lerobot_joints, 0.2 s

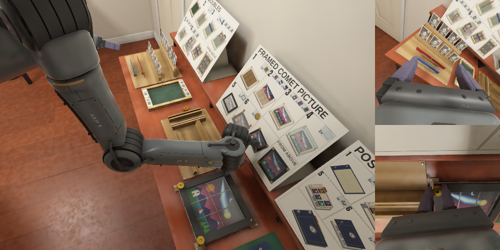R joints -2 8 40 83 -65 -82 -141, 330 -469 41, 0 0 -100, -26 -97 0, 23. L joints -38 32 8 115 -18 -12 -128, 394 327 172, 80 -26 -53, -8 -94 34, 94. Torso joints 607. Base. Camera -54 -654 807, 44 45 -78, 71 -70 -1
{"right_j1.pos": -2.2, "right_j2.pos": 8.1, "right_j3.pos": 40.5, "right_j4.pos": 82.8, "right_j5.pos": -65.1, "right_j6.pos": -81.7, "right_j7.pos": -140.9, "right_grip.pos": 24, "left_j1.pos": -37.8, "left_j2.pos": 32.4, "left_j3.pos": 7.5, "left_j4.pos": 115.1, "left_j5.pos": -18.4, "left_j6.pos": -12.2, "left_j7.pos": -127.7, "left_grip.pos": 100, "t1.pos": 606.6, "forward.pos": 0.0, "left.pos": 0.0, "turn_left.pos": 0.0}

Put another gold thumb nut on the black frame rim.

{"right_j1.pos": -2.5, "right_j2.pos": 8.4, "right_j3.pos": 39.8, "right_j4.pos": 82.5, "right_j5.pos": -64.5, "right_j6.pos": -81.0, "right_j7.pos": -140.9, "right_grip.pos": 17, "left_j1.pos": -37.8, "left_j2.pos": 32.4, "left_j3.pos": 7.5, "left_j4.pos": 115.1, "left_j5.pos": -18.4, "left_j6.pos": -12.2, "left_j7.pos": -127.7, "left_grip.pos": 100, "t1.pos": 606.6, "forward.pos": -0.1, "left.pos": 0.0, "turn_left.pos": 0.0}
